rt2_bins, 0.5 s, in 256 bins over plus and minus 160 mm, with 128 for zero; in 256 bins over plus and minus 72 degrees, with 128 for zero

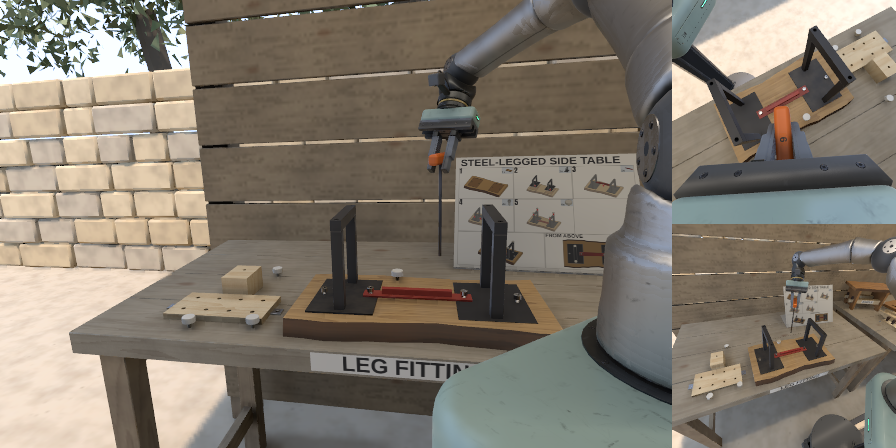R 570 -204 273, -21 47 -86, 91 42 0, 19. Camera -85 379 355, 86 -45 -22, -47 -88 -4

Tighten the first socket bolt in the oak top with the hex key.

0 44 69 124 128 128 186 254
